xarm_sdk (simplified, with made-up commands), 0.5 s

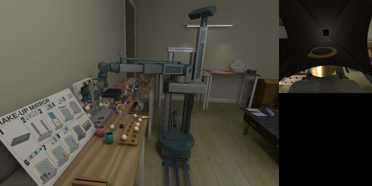R 626 -648 136, -1 -23 -97, -100 1 0, 27. Base. Camera 1605 -192 492, -94 -15 -29, -16 99 1
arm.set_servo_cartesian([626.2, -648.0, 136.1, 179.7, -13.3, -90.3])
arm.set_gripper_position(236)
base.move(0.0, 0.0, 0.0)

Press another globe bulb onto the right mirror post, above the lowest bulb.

arm.set_servo_cartesian([626.4, -638.4, 131.9, 180.0, -19.9, -90.4])
arm.set_gripper_position(0)
base.move(0.2, -0.1, -0.1)
